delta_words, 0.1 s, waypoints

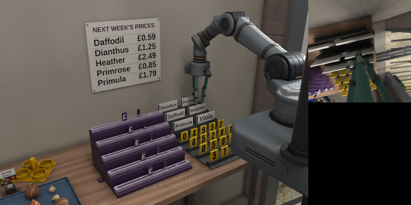R 210 494 1307, -1 100 0, 47 1 88, 30. Base. Camera 623, -1 36 93, 100 2 0

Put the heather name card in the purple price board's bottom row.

R left 1 down 10 away 1 tipaway 0 B500500500
